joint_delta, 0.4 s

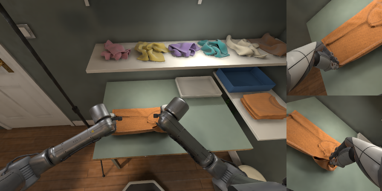R joints 9 19 -37 123 4 -100 44, 474 -144 930, -21 0 -98, 98 0 -21, 0, tips 17 42 135, 27 54 136, 7 54 136, -11 52 132. L joints 19 34 -52 116 21 -89 64, 472 157 864, -36 -2 -93, -93 -3 36, 0, tips 17 -42 136, 25 -55 136, 6 -53 136, -11 -51 131. Torso joints 879. Base. Camera 131 -4 1574, 65 -4 -76, -6 -100 0

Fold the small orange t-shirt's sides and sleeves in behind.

R551500523437574499459501t502518493i496491497m499493497r500500500 L537486520449584478473500t502479493i498510496m500506497r500499500
